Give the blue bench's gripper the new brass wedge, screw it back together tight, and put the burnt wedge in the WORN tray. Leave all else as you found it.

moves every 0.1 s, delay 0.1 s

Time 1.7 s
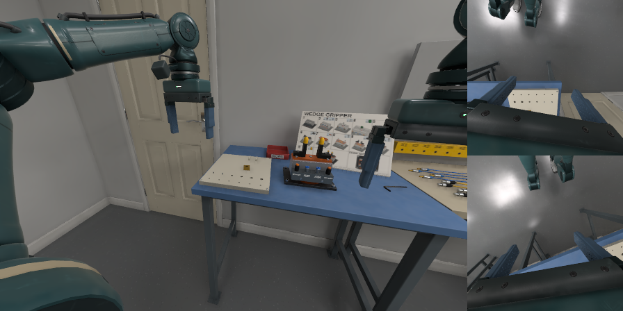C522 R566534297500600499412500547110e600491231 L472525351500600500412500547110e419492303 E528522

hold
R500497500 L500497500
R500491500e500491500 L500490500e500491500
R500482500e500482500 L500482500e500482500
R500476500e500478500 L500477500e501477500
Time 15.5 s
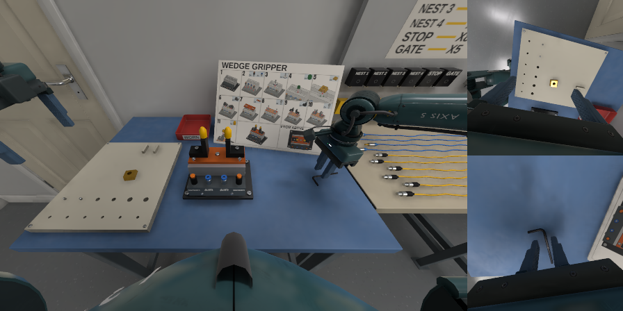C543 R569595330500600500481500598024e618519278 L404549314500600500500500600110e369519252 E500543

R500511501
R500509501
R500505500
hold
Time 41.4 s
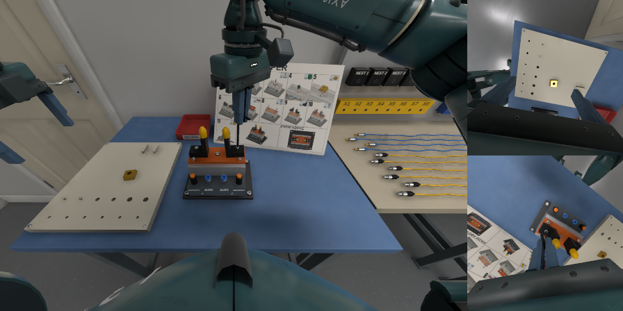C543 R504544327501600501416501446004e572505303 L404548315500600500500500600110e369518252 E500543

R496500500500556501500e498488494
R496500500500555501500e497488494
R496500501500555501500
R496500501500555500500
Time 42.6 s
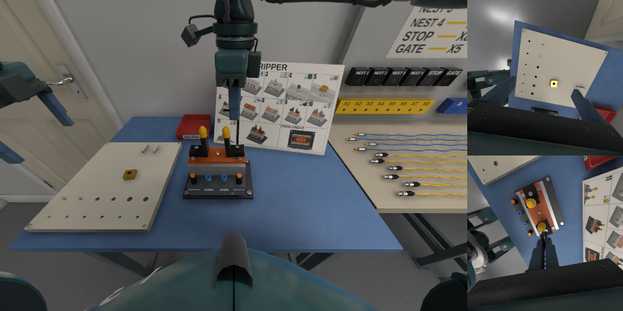C543 R501544329500600499535501594004e567490295 L404548315500600500500500600110e369518252 E500543

R503499503500555500500
R503500502500556500500
R503500502500556500500e495485488
R503500501500555500500
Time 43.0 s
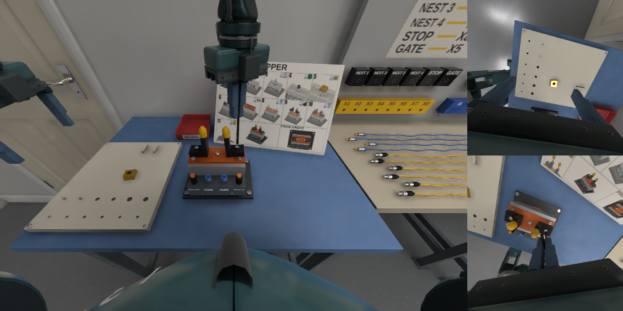C543 R502544330499600499593501537004e566485291 L404548315500600500500500600110e369518252 E500543

R503500500500555500500
R504500499500555500500
R504500499500555500500e492485485
R503500498500555500500e490485484
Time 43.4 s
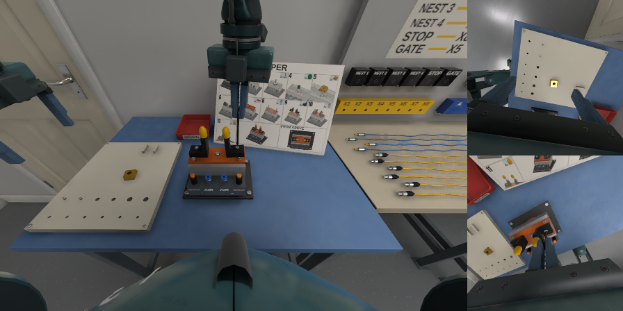C543 R504544330499600500590501456004e563479285 L404548314500600500500500600110e369518252 E500543

R502500498500555501500e494490488
R502500497500552501500e500496495
R502500498499533500500
hold
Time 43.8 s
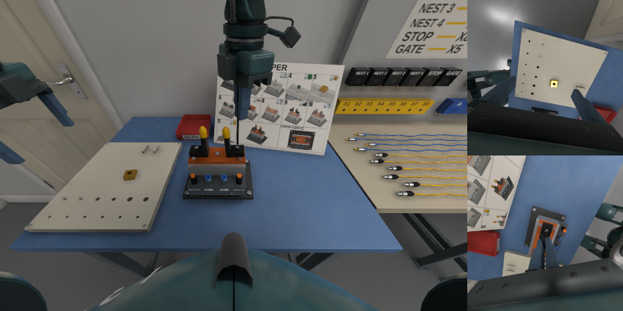C543 R505544329499600501534501406004e562476282 L404548314500600500500500600110e369518252 E500543

hold
R499500500500500500500
hold
R500500500500501500500
R500504499501504501500
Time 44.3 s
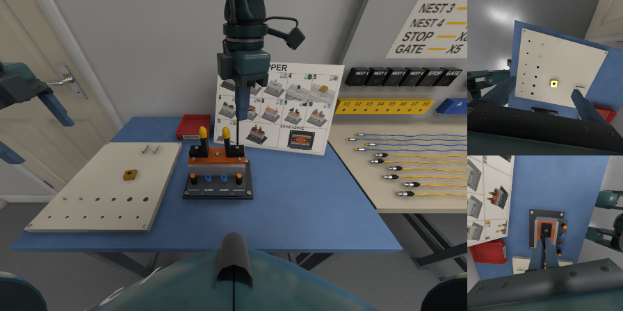C543 R505544329500600500530500405004e562476282 L404548314500600500500500600110e369518252 E500543

R500507499501507501500e504502502
R500508500500504500500e506506507
R500508500500495500500e506508509
R499504502500474500500
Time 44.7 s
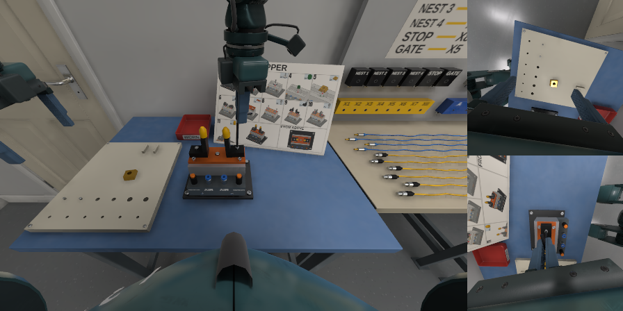C543 R505547329499600501525501403004e564478284 L404548315500600500500500600110e369519252 E500543

R499501503500455500500
R498501503500446500500
R497501503500444500500
R497501502500443500500
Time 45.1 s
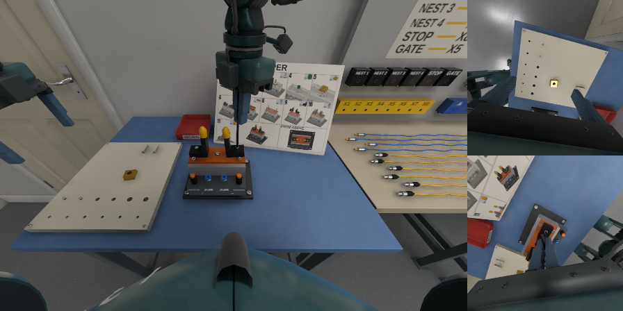C543 R504547330499600500579501438004e567485290 L404548314500600500500500600110e369518252 E500543

R496501501500443500500e504514512
R496501500500443500500e502512510
R496501499500444500500
R497501498500444500500
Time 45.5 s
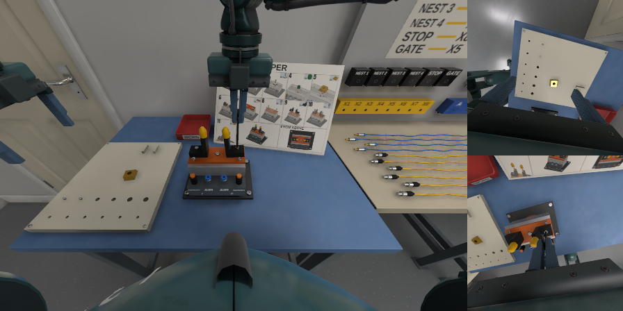C543 R502547330500600499598501518004e568491295 L404548315500600500500500600110e369518252 E500543

R497501498500443500500
R498501497499443500500e500509506
R498501497499444500500
R499501496500444500500
